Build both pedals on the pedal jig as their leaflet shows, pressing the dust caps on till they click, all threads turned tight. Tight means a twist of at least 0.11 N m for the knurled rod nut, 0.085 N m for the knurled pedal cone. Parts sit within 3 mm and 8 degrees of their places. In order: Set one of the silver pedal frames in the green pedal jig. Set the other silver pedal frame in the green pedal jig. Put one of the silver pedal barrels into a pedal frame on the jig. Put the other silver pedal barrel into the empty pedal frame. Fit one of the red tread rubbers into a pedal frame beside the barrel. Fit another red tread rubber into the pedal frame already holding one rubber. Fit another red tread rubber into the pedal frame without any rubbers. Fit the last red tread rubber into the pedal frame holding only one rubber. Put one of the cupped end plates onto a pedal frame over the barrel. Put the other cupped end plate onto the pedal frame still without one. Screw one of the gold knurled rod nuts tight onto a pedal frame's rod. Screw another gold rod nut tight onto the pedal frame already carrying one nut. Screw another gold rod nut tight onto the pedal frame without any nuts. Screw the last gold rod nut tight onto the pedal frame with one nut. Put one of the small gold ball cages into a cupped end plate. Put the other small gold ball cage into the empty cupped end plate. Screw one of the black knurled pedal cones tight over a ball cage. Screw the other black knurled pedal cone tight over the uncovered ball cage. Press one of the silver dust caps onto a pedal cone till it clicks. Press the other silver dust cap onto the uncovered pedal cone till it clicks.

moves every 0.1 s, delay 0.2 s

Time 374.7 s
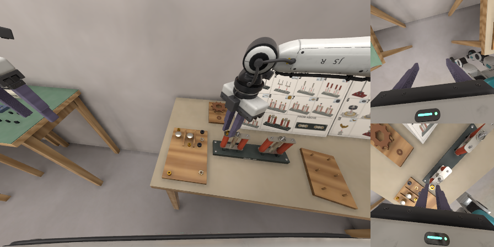C549 R543591323501600500554500416023e608513288 L387568319500600500598500481092e373507245 E499548

R500500500500444500500
R500501500500443499500
R500501500500443499500e500503501
R499500500499444500500
R499500500500450500500
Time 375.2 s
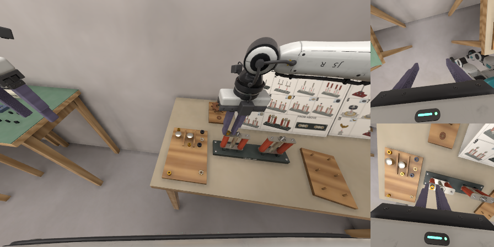C549 R543591323500600501600500509023e609517289 L387567319500600500598500481092e373507245 E499548

R500500500500460500500
R500500500500477500500
R500500500
hold
hold
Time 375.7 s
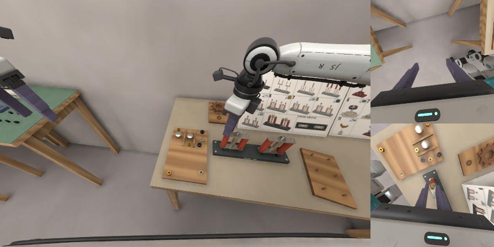C549 R543591323500600500562500578023e610519289 L387567319500600500598500481092e373507245 E499548

R500500500500500500477
hold
hold
hold
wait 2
R500500500500509500500e499497500
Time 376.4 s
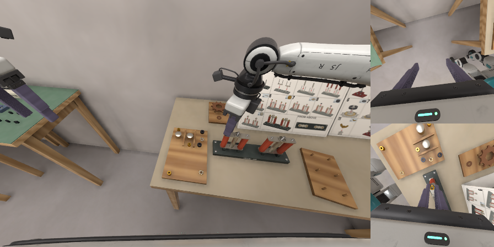C549 R543591323500600500562500579015e610519289 L387567319500600500598500481092e373507245 E499548

R500501500500525500500
R500502500500540500500
R500503500500550500500e498495500
R500503500500555500500
R501503499500557500500
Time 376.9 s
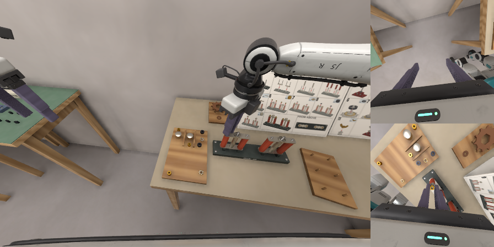C549 R543591323500600500585500552015e610518289 L387568319500600500598500481092e373507245 E499548

R501503499500557500500e498495500
R500503499499557500500
R500503499499557500500
R500503499500557500500e498495500
R500503499500557500500
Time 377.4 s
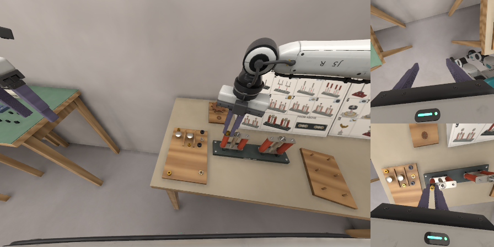C549 R543591323501600500580500440015e609515289 L387568319500600500598500481092e373507246 E499548

R500503500500557500500
R500503500500557501500e500495498
R500503500500557501500
R500503499500557500500
R500503500500557500500e498493499
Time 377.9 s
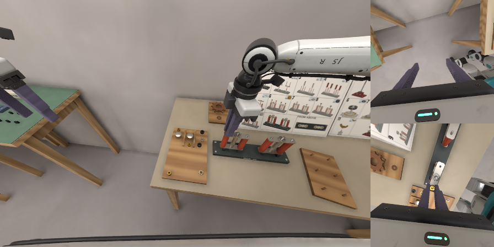C549 R543591323500600500495500400015e608512288 L387568319500600500598500481092e373507245 E499548

R500503500500557500500
R500503500500557500500
R500503500500557500500e498493499
R500503500500557500500
R500503500500557500500
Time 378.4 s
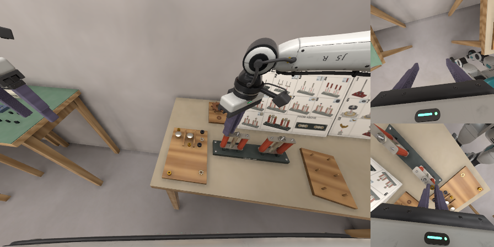C549 R543591323500600500405500469015e607507287 L387568319500600500598500481092e373507246 E499548

R500503500500557501500e497492498
R500503500500557501500
R500503500500556500500
R500503500500556500500
R500503500500557500500e494489498
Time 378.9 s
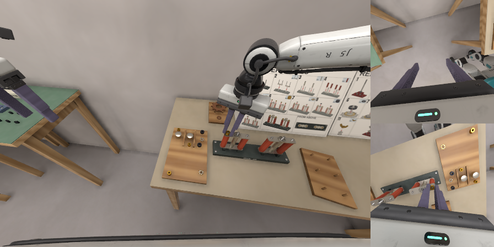C549 R543591323499600500422499562015e606504286 L387568319500600500598500481092e373507246 E499548

R501503500500553500500
R501503500500546500500
R501503500500533500500
R501503500500515500500
hold
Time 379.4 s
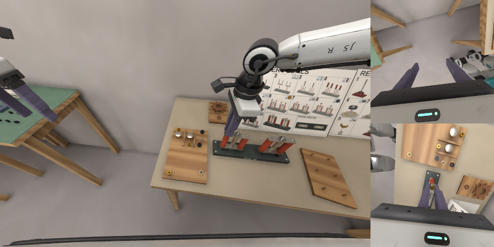C549 R543591323500600501511499599015e603499285 L387567319500600500598500481092e373507246 E499548

hold
R501501500499500500510
R501500500499500500508
R500500499500499500500
R500500499500497500500
